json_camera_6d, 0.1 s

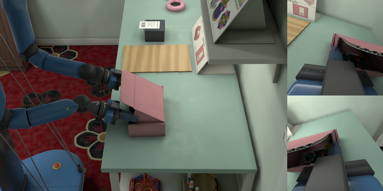R -40 93 1670, 94 26 21, -4 71 -71, 2. L -38 -50 1834, 94 24 23, 3 62 -79, 2. Base. Camera 1279, -3 -75 -66
{"right": {"position": [-0.040, 0.093, 1.670], "rotation": [0.336, -0.657, -0.675, -0.038, 0.707, -0.706], "gripper": 0.002}, "left": {"position": [-0.038, -0.050, 1.834], "rotation": [0.335, -0.747, -0.574, 0.034, 0.618, -0.785], "gripper": 0.002}, "base": [0.000, 0.000, 0.000]}

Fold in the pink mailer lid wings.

{"right": {"position": [-0.041, 0.096, 1.673], "rotation": [0.361, -0.649, -0.669, -0.040, 0.706, -0.707], "gripper": 0.042}, "left": {"position": [-0.039, -0.047, 1.835], "rotation": [0.360, -0.739, -0.569, 0.031, 0.619, -0.785], "gripper": 0.042}, "base": [0.000, 0.000, 0.000]}
